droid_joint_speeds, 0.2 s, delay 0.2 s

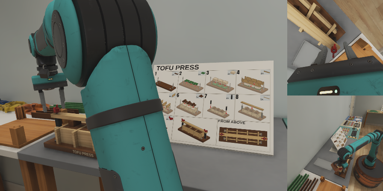R joints -61 14 79 0 87 3, 419 652 997, 0 0 -100, -85 53 0, 53. Base. Camera -80 -19 1185, 85 48 -22, 48 -87 -7

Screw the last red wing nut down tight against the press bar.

[-0.13, 0.02, -0.03, -0.01, 0.00, 0.02, 0.52, 0.000, 0.000, 0.00]
